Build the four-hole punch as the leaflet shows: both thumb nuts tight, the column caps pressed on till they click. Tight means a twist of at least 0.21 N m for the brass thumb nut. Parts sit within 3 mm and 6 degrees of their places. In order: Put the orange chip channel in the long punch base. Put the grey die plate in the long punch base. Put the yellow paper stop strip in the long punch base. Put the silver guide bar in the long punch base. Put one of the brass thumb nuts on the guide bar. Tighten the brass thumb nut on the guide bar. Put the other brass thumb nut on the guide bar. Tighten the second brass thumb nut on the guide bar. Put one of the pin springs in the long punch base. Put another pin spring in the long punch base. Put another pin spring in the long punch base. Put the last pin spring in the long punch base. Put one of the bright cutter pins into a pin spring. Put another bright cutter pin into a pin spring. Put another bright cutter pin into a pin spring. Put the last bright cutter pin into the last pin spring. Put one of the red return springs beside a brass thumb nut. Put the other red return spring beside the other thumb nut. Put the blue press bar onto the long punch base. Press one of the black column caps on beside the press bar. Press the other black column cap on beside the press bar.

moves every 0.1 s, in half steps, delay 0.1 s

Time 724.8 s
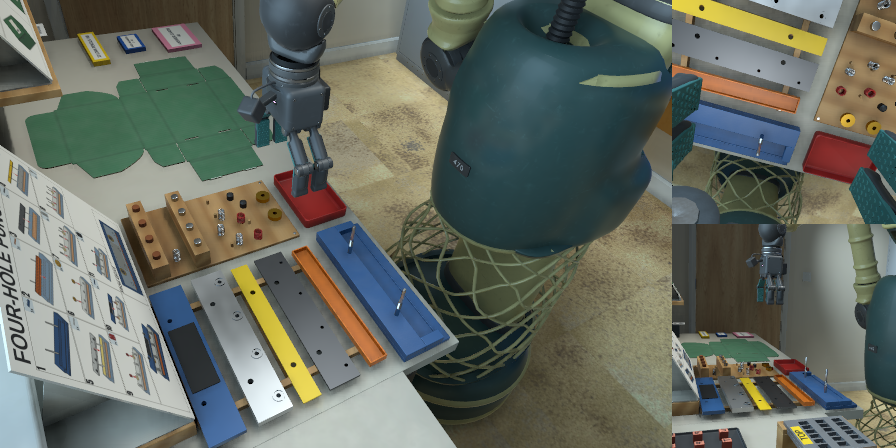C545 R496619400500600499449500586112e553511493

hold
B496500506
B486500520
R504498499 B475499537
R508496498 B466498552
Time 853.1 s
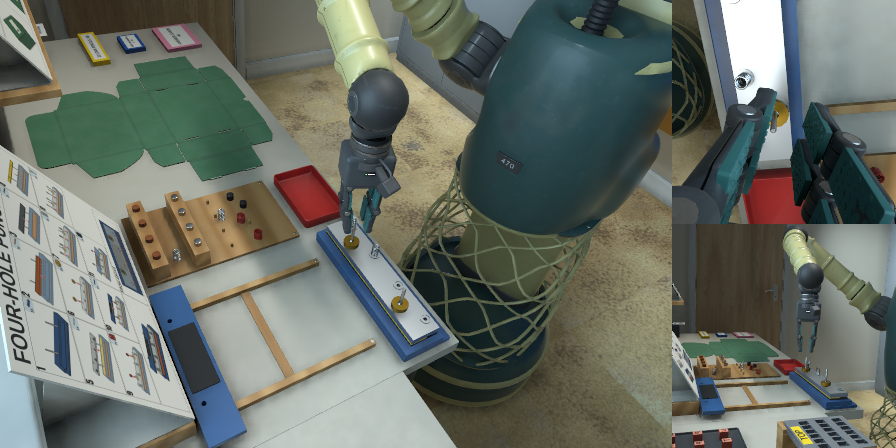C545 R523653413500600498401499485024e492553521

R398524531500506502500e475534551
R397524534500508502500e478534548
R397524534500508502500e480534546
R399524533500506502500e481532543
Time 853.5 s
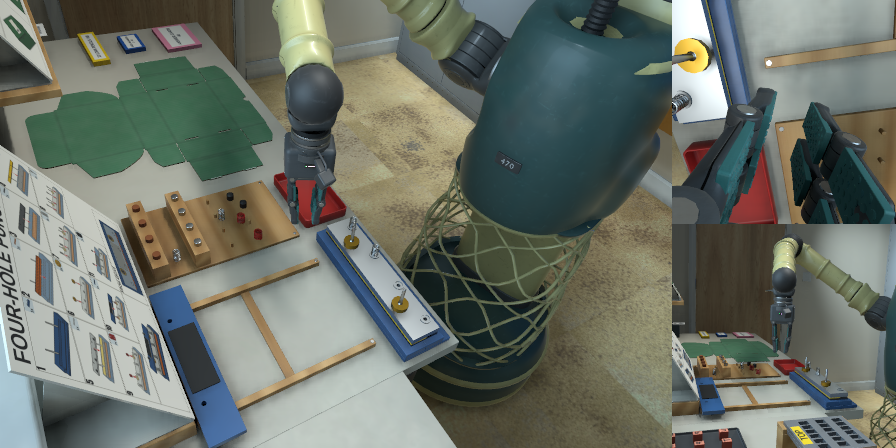C545 R500658420500600499400500491024e486561533

R397524534500506502500e482532539
R397524534500508502500e484532537
R399526533500508502500e485532534
R411528531e487528524
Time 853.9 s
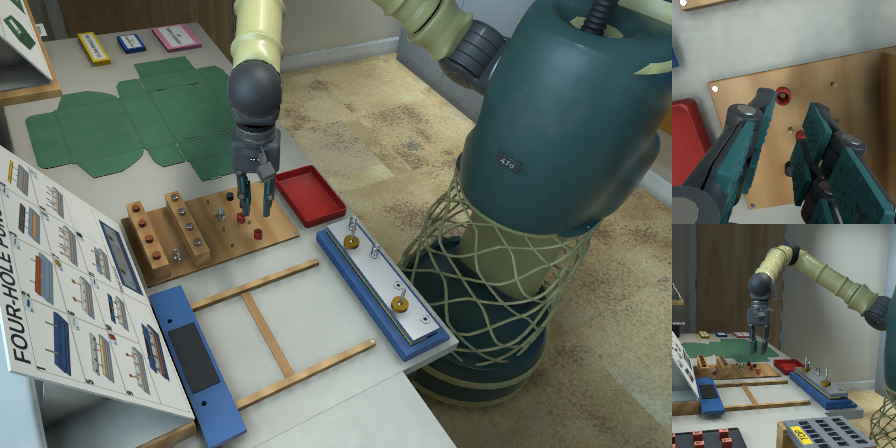C545 R478663428500600498400500496024e482569542

R429528522500504502500e489524515
R456524514
R481512506
hold
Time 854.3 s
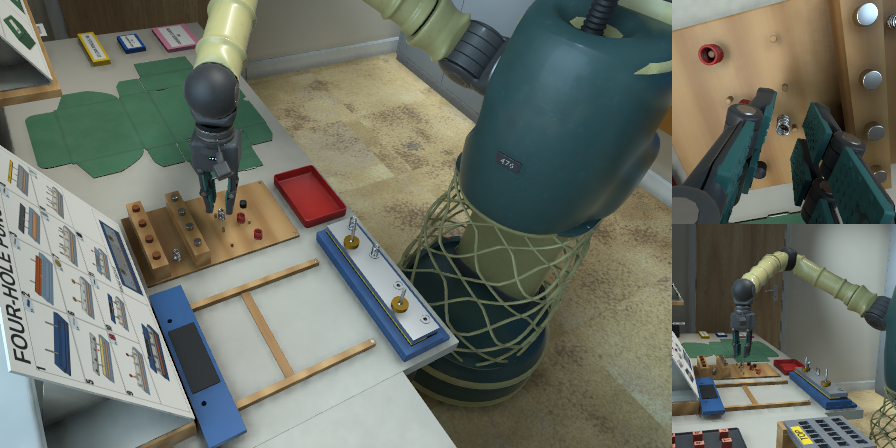C545 R462669433500600499400500499024e479575546

hold
hold
R502522500
R504542499
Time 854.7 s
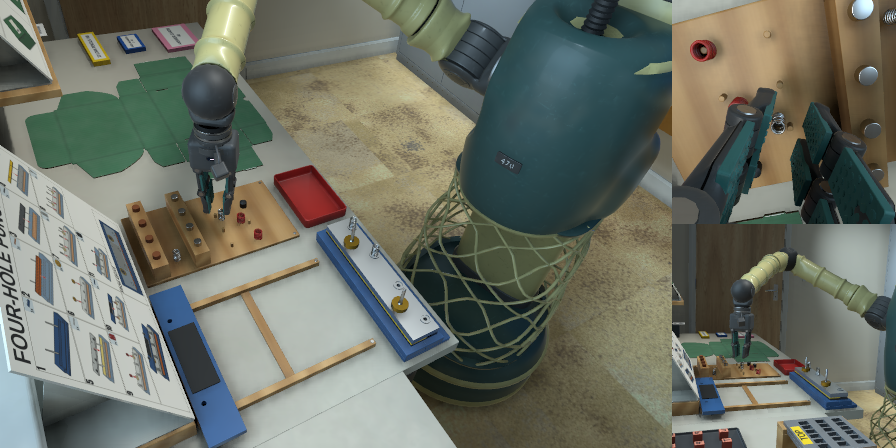C545 R461669433499600499400499499024e479574546

R503544497
R502530498
R500516500
R500504500
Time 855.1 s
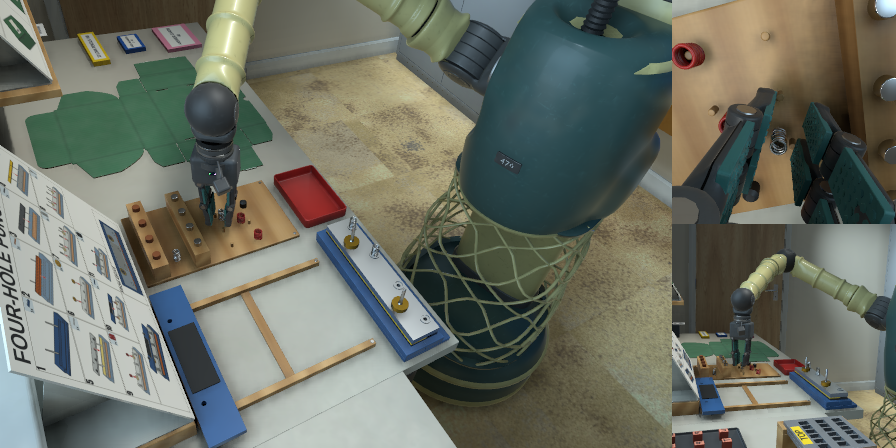C545 R462678433499600499400499499024e478576543

hold
hold
hold
R502498500500500500476
hold
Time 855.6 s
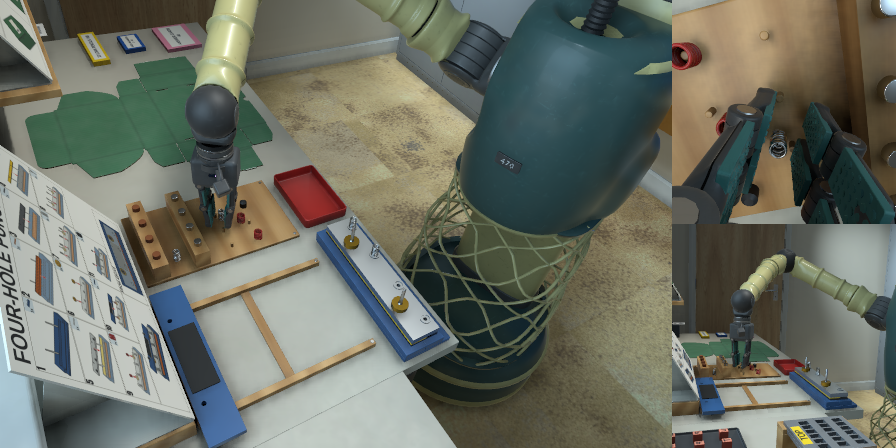C545 R462678433499600499400499499024e478577543

R500500500
hold
R500498500
R500494500e498504502
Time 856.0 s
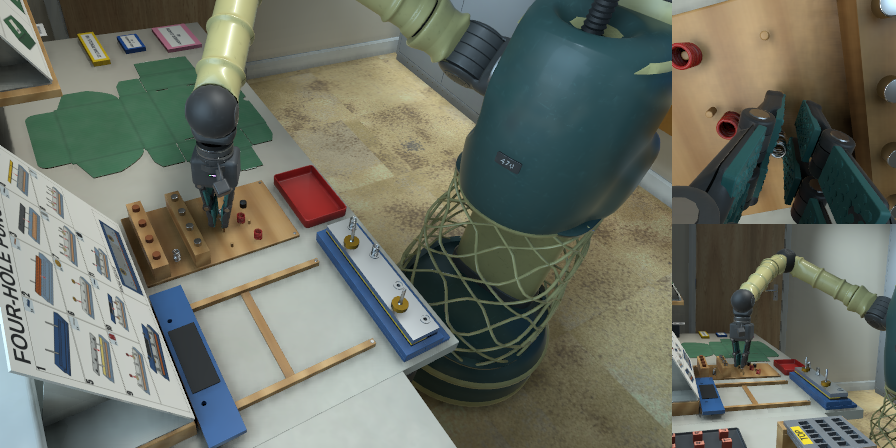C545 R462678433499600499400499499012e478577543

R505484497e500500502
R526466488e507484496
R552450476e513470485
R575458462e515466468
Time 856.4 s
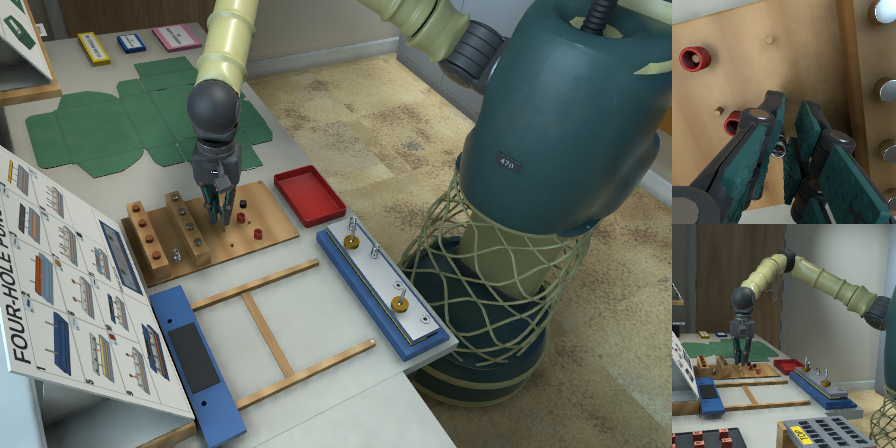C545 R464675432499600499400499499012e478575544

R590476455e514468454
R596490453e513472448
R598492453e514472444
R598492451e517474439
